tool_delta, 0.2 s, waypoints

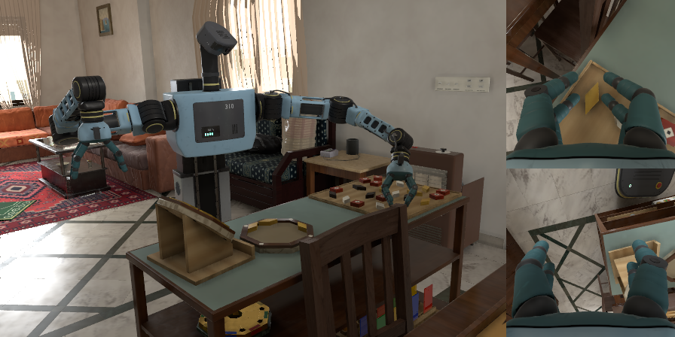R -436 280 1202, 0 100 0, 89 0 46, 112, tips 19 -66 131, 19 66 131, -19 66 131, -19 -66 131. L 458 464 1393, -17 80 -58, -96 0 29, 34, tips 19 25 131, 19 -25 131, -19 -25 131, -19 25 131. Base. Camera 1342, -1 24 97, 100 4 0

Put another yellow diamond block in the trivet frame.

R500500500500500500500t500500500i500500500m500500500r500500500 L499500500500499500499i500500500m500500500r500500500 B500500500
